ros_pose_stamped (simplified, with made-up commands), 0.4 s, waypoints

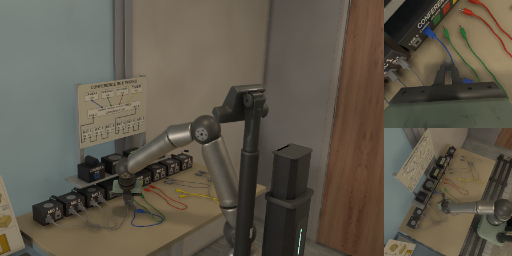R 528 86 29, 35 -36 -87, -72 -70 0, 14. Base. Camera -650 1101 806, 62 -73 -28, -76 -65 4
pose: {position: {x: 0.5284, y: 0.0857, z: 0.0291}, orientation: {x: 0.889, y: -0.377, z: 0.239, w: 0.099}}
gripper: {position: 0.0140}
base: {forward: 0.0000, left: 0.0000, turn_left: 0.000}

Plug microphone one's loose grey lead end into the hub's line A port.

pose: {position: {x: 0.5453, y: 0.0830, z: 0.0416}, orientation: {x: 0.931, y: -0.257, z: 0.250, w: 0.067}}
gripper: {position: 0.0000}
